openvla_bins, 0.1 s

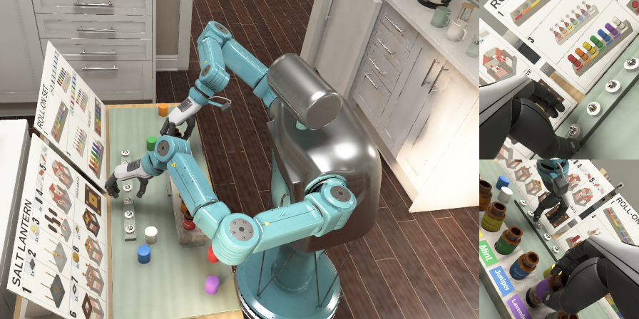R -188 -61 1323, -19 74 65, -82 25 -52, 26, tips 15 26 124, 22 66 125, 4 68 125. L -311 92 1208, -21 71 67, 98 12 17, 46, tips 15 -16 124, 21 -78 125, 4 -78 125. Base. Camera 996, 13 -72 -68

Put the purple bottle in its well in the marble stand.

128 130 130 128 128 128 30 128 128 128 128 128 128 128 128 128 128 128 128 128 128 128 125 128 128 128 128 128 128 128 128 128 128 128 128
